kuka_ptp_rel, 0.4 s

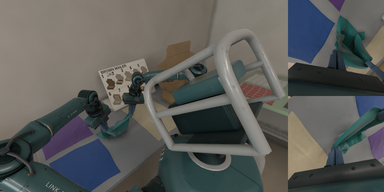R joints 117 33 -109 93 -64 72 -107, 496 -98 120, 7 23 -97, 31 92 24, 2. L joints 116 30 -106 94 -65 73 -103, 483 70 125, 7 -23 -97, 30 -92 24, 2. Torso joints 268. Base. Camera -46 271 624, 65 -56 -52, -66 -75 -2

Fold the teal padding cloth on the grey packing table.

R: PTP_REL {A1 0.23, A2 3.28, A3 -3.31, A4 11.24, A5 -3.90, A6 -6.05, A7 6.61}
R: GRIP(0.1)
L: PTP_REL {A1 -0.83, A2 3.27, A3 -2.13, A4 11.38, A5 -4.67, A6 -5.35, A7 7.40}
L: GRIP(0.0)
SET_torso({t1 -2.2})
